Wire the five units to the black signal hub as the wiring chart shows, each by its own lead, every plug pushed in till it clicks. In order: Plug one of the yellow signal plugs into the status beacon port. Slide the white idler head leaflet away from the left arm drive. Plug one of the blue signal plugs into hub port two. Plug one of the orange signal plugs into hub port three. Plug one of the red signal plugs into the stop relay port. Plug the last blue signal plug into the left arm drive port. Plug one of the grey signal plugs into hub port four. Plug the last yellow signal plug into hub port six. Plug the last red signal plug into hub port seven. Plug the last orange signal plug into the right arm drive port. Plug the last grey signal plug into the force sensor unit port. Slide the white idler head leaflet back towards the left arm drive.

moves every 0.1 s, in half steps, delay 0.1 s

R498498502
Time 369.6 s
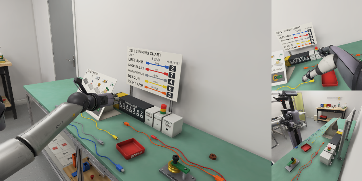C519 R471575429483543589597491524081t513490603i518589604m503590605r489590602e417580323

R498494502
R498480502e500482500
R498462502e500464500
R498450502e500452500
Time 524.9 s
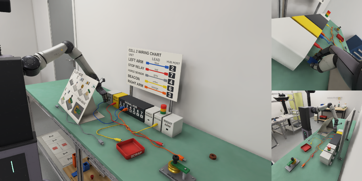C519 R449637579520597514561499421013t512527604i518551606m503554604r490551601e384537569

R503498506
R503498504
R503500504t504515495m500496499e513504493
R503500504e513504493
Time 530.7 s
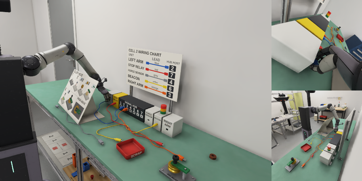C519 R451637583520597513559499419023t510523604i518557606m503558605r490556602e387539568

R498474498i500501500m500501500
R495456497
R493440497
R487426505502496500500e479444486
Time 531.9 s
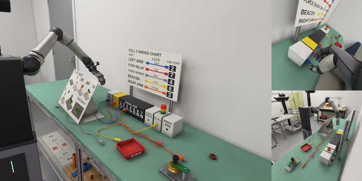C519 R439603594522595522572499431026t512521604i518559605m503559605r490559602e368514562

R439404556508478490500e434460476
R437406557506478489500e431466478
R439408556506478489500e439472477
R443416553506478491500
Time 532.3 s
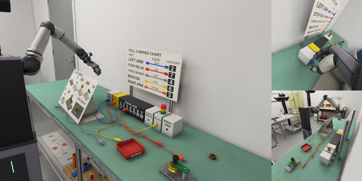C519 R427585606524592530582497443026t512521604i518559605m503559605r490559602e354505556

R452426546507482493500
R465444533505488493500
R475462521503492495500
hold
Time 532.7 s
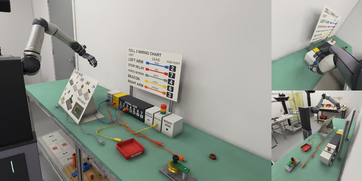C519 R419572614526590536587494451026t512521604i518559605m503559605r490559602e348502553

hold
hold
hold
R498498498
hold
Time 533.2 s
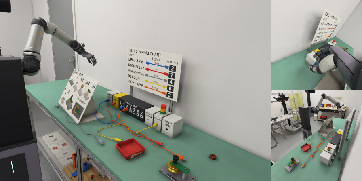C519 R418571615526590536588494452026t512521604i518559605m503559605r490559602e348502552

R497498496
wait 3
B499500500
B493500502
B483501505
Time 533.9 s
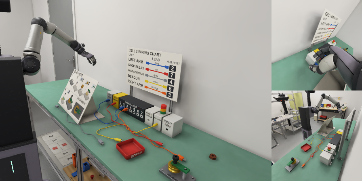C519 R418571615526590536588494453026t512521604i518559605m503559605r490559602e348501552

B472501508
B462501511
B453501513
B445501515
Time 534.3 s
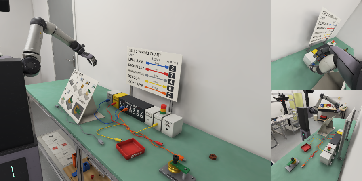C519 R421571604524590537589494455026t512521604i518559605m503559605r490559602e354501539

B439501517
B435500518
B432501519
B431501519
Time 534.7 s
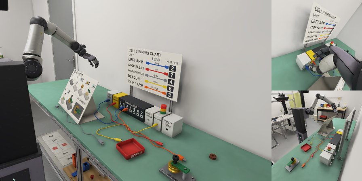C519 R429571586522590538591494460026t512521604i518559605m503559605r490559602e365501518

B433501519
B436500518
B440501517
B446501515
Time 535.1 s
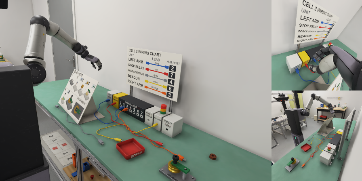C519 R438571567520590540594494465026t512521604i518559605m503559605r490559602e377501496

B454501513
B462501511
B472501508
B483500505
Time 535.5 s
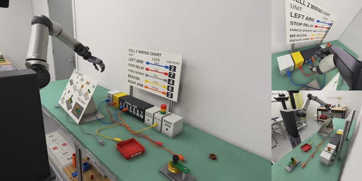C519 R444571556519590540595494468026t512521604i518559605m503559605r490559602e385501484

hold
hold
hold
hold
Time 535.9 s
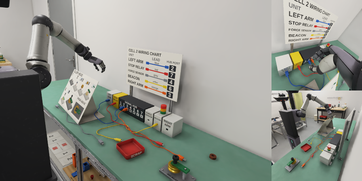C519 R443571557519590540595494469026t512521604i518559605m503559605r490559602e386501483

hold
hold
hold
hold
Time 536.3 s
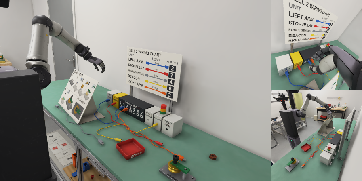C519 R444571556519590540595494469026t512521604i518559605m503559605r490559602e386501482

R486500499500496500500
R471502499500490498500
R449506499497482496500
R429510501497474496500
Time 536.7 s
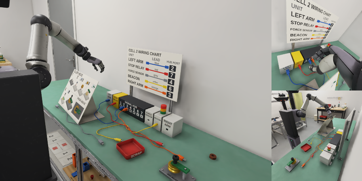C519 R441571556518590541596494472026t512521604i518559605m503559605r490559602e385501482

R413512500497468494500
R400514500497464494500
R396516501497462494500e454496472
R396518501497462494500
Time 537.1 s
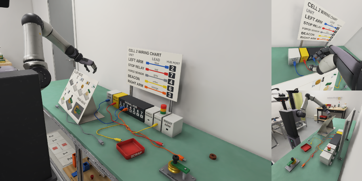C519 R423574557512590542599489494026t512521604i518559605m503559605r490559602e374500477

R399526503497464496500
R403536502495466497500
R407554503491468498500
R411568503487470498500
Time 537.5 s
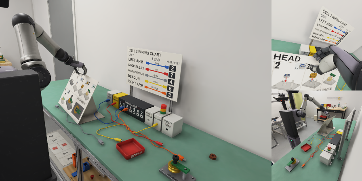C519 R405581558505591541598487516026t512521604i518559605m503559605r490559602e366502475

R415580504486474499500e466530525
R417586503486474501500e469534530
R419590503486476501500
R419590501486476501500
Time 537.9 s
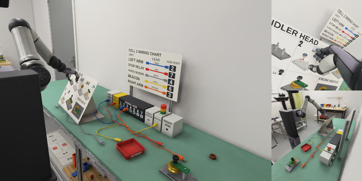C519 R392594559500594535595488531026t512521604i518559605m503559605r490559602e361507478

R419590503486474503500
R419590503486474503500
R419590503487474505500
R421590503487474505500
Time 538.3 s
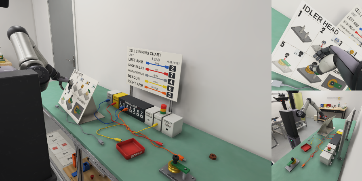C519 R378611559495597526589492546026t512521604i518559605m503559605r490559602e354515484

R425582502487476505500e484550532
R435572500489480504500e489546529
R451554499493484503500e494534522
R467536498496488503500
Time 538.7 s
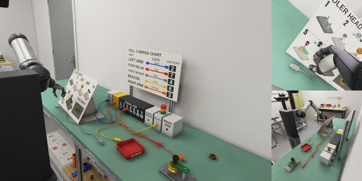C519 R364626560489598516581499559026t512521604i518559605m503559605r490559602e350526490

R482518499
hold
R498498498500500500500
hold
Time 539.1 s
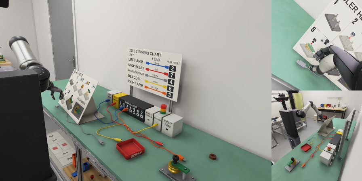C519 R362629560488598515579500561026t512521604i518559605m503559605r490559602e349528491

hold
R496510501500498500500
R493524505500496500500
R490542510500494500500
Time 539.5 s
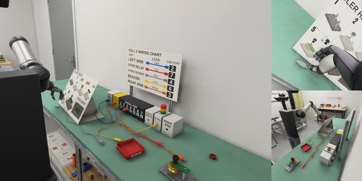C519 R361631560488598515579500562026t512521604i518559605m503559605r490559602e349529492

R488552512500492500500
R490554510500492500500
R491548506500494500500
R494542501
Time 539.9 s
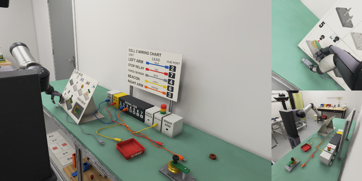C519 R359640563488598514576500565026t512521604i518559605m503559605r490559602e346538494

R498534498
R500526498
R500516498
R500510498
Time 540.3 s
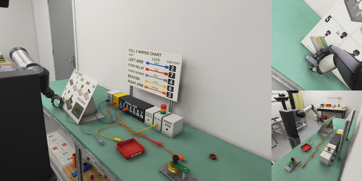C519 R359645563488598514576500565025t512521604i518559605m504557605r490559602e345542495

hold
Rm500502501
Rm500503501
Rr499501500
Rt501503501i500496500m500498501r499497500
Ri500495500m500496501r500496500
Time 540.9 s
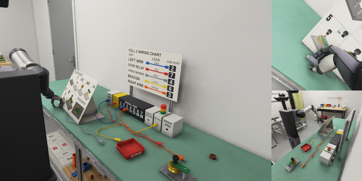C519 R359646563488598514576500565024t512521604i518558605m504557605r489558602e344544495

Rt500504500i500495500m500496500r500496500
Rt500505500i500495500m500495500r500496500
Rt500505500i500495500m500495500r500496500
R497500496t500505500i500494500m500495500r500496500
